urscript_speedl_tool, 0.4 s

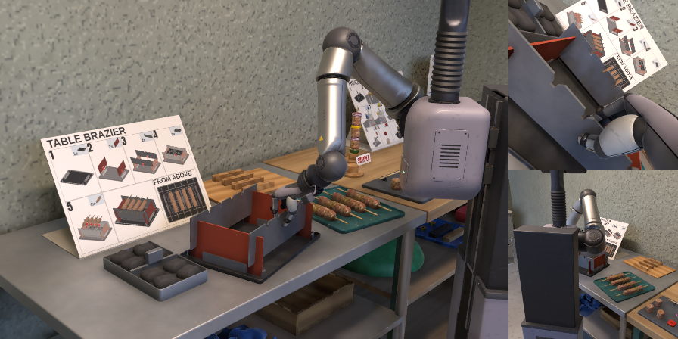R 77 552 1337, -8 99 11, -81 -13 57, 1, tips 13 32 104, 21 44 106, 6 46 105, -8 36 47. Base. Camera 641, 1 30 95, 100 -2 0

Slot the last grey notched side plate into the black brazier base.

speedl(in_tool([0.000, 0.000, 0.000, 0.00, 0.00, 0.00]), a=5)
rq_move(182)
set_thumb([-0.001, -0.023, 0.000])
set_index([0.000, 0.031, 0.000])
set_middle([0.000, 0.026, 0.001])
set_ring([0.000, -0.003, 0.010])
set_base([0.000, 0.000, 0.000])
